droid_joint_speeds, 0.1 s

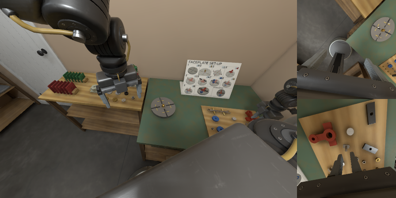R joints 81 105 -108 69 -66 12 -4, 139 -806 96, 0 0 -100, -87 50 0, 22. L joints 139 -5 -107 106 -54 40 -153, 383 -45 389, 0 0 -100, 0 -100 0, 110. Torso joints 781. Base. Camera 121 -32 674, 60 -26 -76, -40 -92 0

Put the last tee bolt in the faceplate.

[-0.01, 0.00, -0.03, -0.01, 0.04, 0.02, 0.00, 0.80, 0.01, 0.01, 0.01, 0.02, 0.00, -0.01, 0.02, 0.00, 0.000, 0.000, 0.000, 0.00]
